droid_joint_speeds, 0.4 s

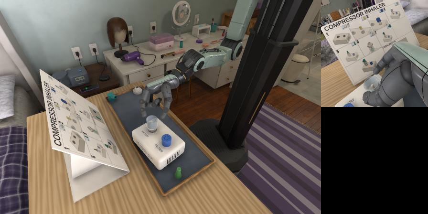R joints -35 5 100 -12 -47 80, 600 365 148, 28 73 -62, 92 -39 -3, 31, tips 20 21 149, 19 91 150, 8 52 89, -13 49 80. Torso joints 778. Camera 659 808 574, -14 -74 -66, -98 19 0

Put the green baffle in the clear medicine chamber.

[0.01, 0.44, 0.15, 0.55, -0.90, -1.10, 0.81, 0.001, 0.024, -0.002, 0.003, -0.025, -0.003, 0.000, 0.000, -0.005, 0.000, 0.000, -0.005, 0.000]
